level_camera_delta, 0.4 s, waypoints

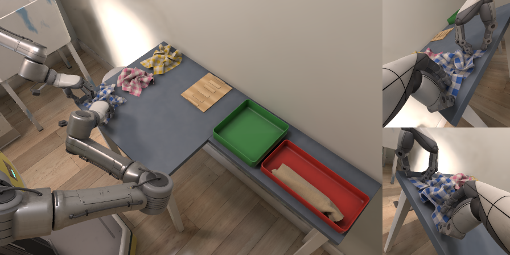R -422 949 701, -4 98 19, 20 -18 96, 21, tips 15 32 134, 25 68 136, 7 68 135, -11 69 131. L -524 949 809, 19 98 -5, -97 18 -17, 22, tips 15 -31 134, 25 -69 135, 6 -70 135, -11 -70 131. Base. Camera 968, -6 83 56, 100 7 0

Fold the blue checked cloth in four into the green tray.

R520502483497500500518t498486501i500506500m500506500r500506500 L499502502499500502519t498515501i500494500m500495500r500494500 B500500500
